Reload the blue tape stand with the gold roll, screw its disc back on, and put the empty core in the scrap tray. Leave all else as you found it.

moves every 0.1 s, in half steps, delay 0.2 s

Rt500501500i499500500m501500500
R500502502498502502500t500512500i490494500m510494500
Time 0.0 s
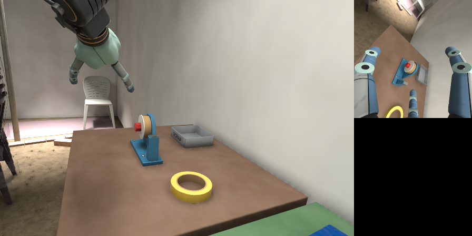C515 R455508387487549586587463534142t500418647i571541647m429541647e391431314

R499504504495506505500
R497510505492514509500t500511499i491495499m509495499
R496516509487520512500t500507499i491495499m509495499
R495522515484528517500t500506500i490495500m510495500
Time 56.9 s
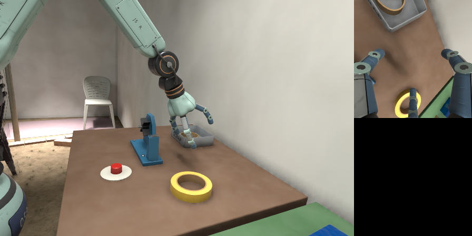C515 R519555414545587521574477437131t500427647i563537647m437537646e431443372

B479468500
B478466500
B478465500
B479466500
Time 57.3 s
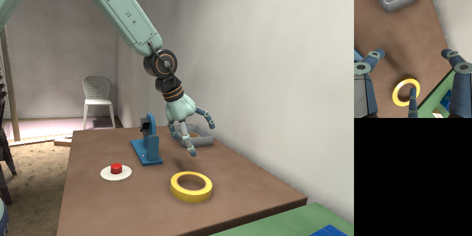C515 R518555399545587521574477437131t500427647i563537647m437537646e430443357

B480469500
B482472500
B485476500
B488481500
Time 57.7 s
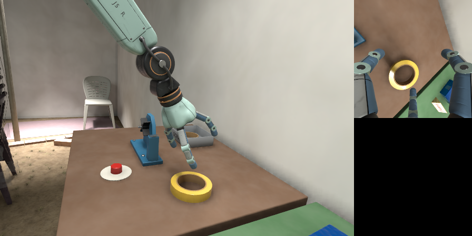C515 R516555381545587521574477437131t500427647i563537647m437537646e428443340

B492487500
B496493500
hold
hold
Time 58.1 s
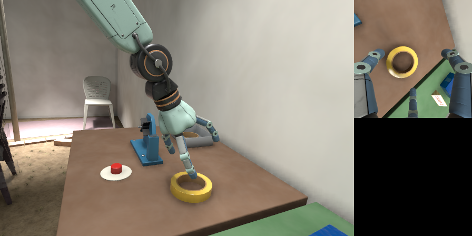C515 R515555371545587522574477437131t500427647i563537647m437537646e427443330

hold
hold
hold
R500504500499500504500
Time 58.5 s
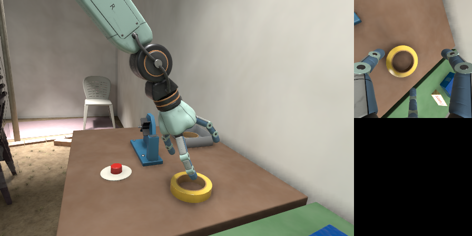C515 R515555371545587521574477437131t500427647i563537647m437537646e427443329

R502508500496500507500
R504514501493500515500
R504518503492500521500
R505524503489500526500
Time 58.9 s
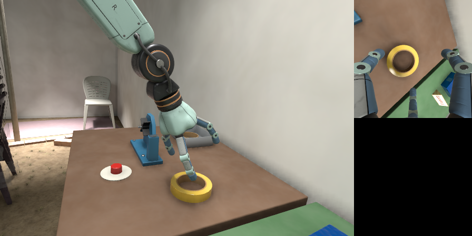C515 R515556371543588520575478437131t500427647i563537647m437537646e428444330

R504528503486500530500
R504528503485500532500
R504528503485500532500
R504524503487500526500
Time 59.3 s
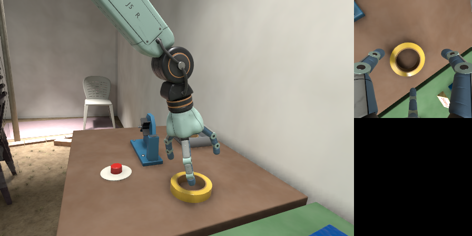C515 R516562371525596512578487439131t500427647i563537647m437537646e436449333

R502520502489500522500
R500514500493500517500
R500510500494500511500
hold
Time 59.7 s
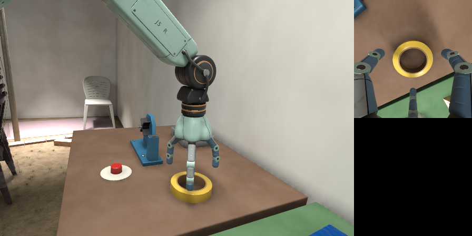C515 R516567371505600503580498440131t500427647i563537647m437537646e445458338

hold
hold
hold
hold
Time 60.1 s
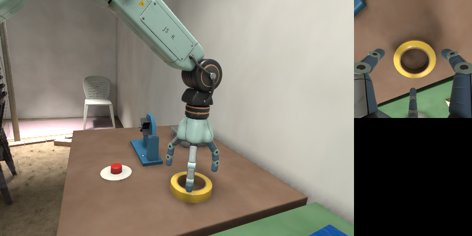C515 R515568371500600500580500440131t500427647i563537647m437537646e447461339

hold
R502508498t500506500i496497500m505497500
R504518499
R506526499i496498500m505497500
R506530499i496498500m505497500
R504532499t500501500i496498500m505497500
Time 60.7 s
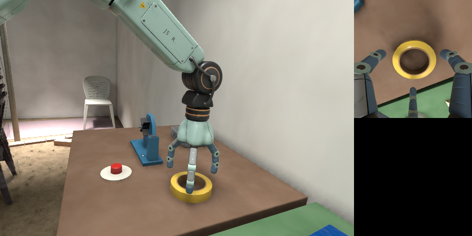C515 R516570371500600500580500440123t500431647i561535647m440535646e448462339

R504530499t500501500i496498500m505497500
R502522498t500503500i496498500m505497500
R500512500t500503500i496497500m505497500
Rt500504500i496497500m505497500
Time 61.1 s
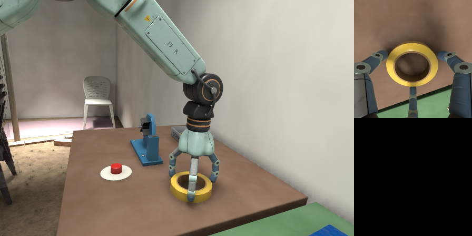C515 R517577371500600500580500440114t500433647i556533647m445532646e451465340

Rt500499500i496497500m501499501
R500500500t500503500i495497500m506496500
Rt500513501i484491500m518490500
Rt500524500i473485498m529484497
Rt500526499i469482496m532482495
hold
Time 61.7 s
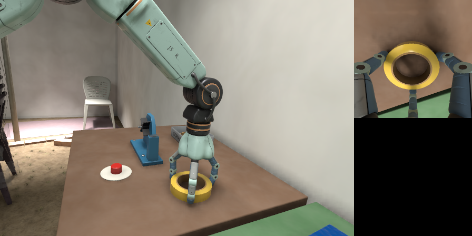C515 R517578371500600500580500440105t500436647i552530646m450529646e451466340

Rm530481495
Ri469482496
R500494500
R500484500502502498500
R498472502507502493500
R495462503511504488500
R489454506516506483500
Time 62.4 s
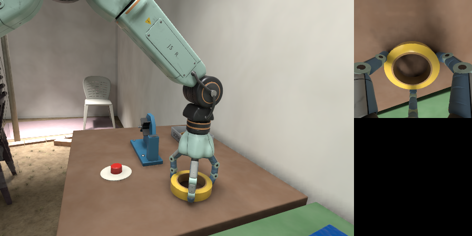C515 R517577371500600501579500439104t500437647i552530647m450529646e451465340

R482448509519508477500
R475446513522508474500
R467450520522506472500
R462454527522506472500
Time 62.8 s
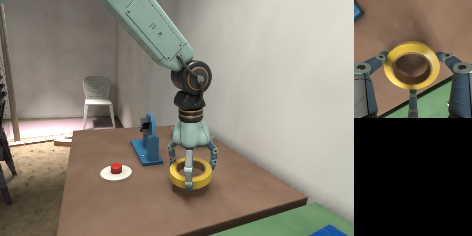C515 R515567372514598511577497436104t500437647i551530647m450529646e442454335

R457456530522506472500
R452460535522506472500
R447464540522504470500
R443470541520504469500
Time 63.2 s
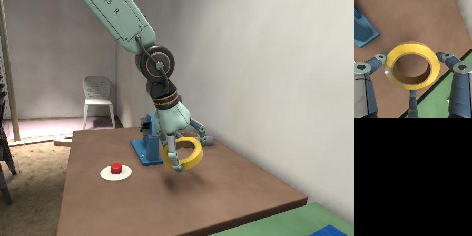C515 R508556378535590526572492431104t500437647i551530647m450529646e427443330

R440474545520502469500
R436476554521502467500
R431478559519500467500
R428486561517498467500
